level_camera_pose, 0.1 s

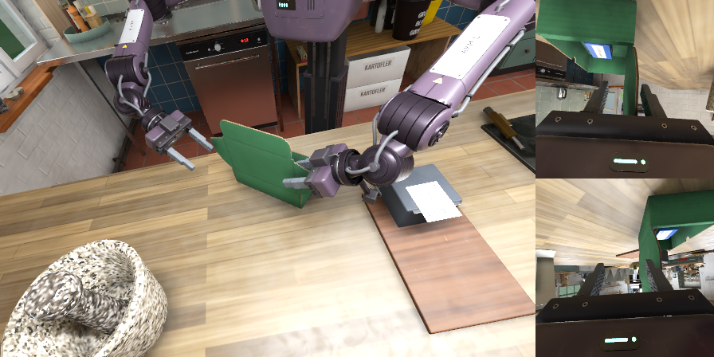R -232 422 448, 71 54 -44, 52 0 85, 63. L 5 436 373, -71 54 44, -53 0 -85, 50. Base. Camera 566, -10 76 64, 99 13 0
R442605362571554456552500585063 L501609343429554544447500415050 B500500500

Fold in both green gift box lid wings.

R442606362 L500609342429554544447500415010
